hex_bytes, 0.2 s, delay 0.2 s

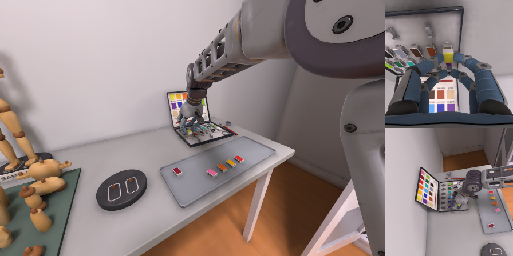R -22 241 556, -18 91 38, -90 0 -44, 15, tips 18 -16 147, 18 16 147, -18 10 145, -18 -10 145. Base. Head 18 24. Camera 303, 0 40 92, 100 0 0

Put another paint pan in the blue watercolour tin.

6BC8008AE7FF7F47DEFE68007F180280080080080080980D800800800800800800800800
